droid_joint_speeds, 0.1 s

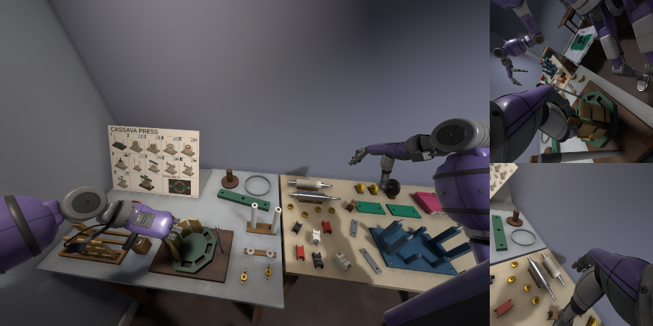R joints 15 48 40 105 59 -90 -13, 387 -512 239, 0 0 -100, 100 0 0, 96, tips 15 -12 123, 21 106 124, 4 106 125, -13 107 122. L joints 94 55 -99 103 115 -44 -97, 432 117 132, 33 -18 -93, 48 88 0, 5, tips 15 -37 124, 24 -58 125, 6 -56 126, -10 -40 65. Torso joints 485. Base. Camera 139 -25 605, 73 -22 -65, -29 -96 0

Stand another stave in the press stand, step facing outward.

[0.00, 0.00, 0.00, -0.01, 0.00, 0.00, 0.00, 0.00, 0.000, 0.000, 0.000, 0.000, 0.000, 0.000, 0.000, 0.000, 0.000, 0.000, 0.000, 0.000, -0.06, -0.05, 0.01, -0.08, 0.00, 0.02, -0.05, 1.00, 0.000, 0.000, 0.000, 0.000, 0.000, 0.000, 0.000, 0.000, 0.000, 0.000, 0.000, 0.000, 0.000, 0.000, 0.000, 0.00]
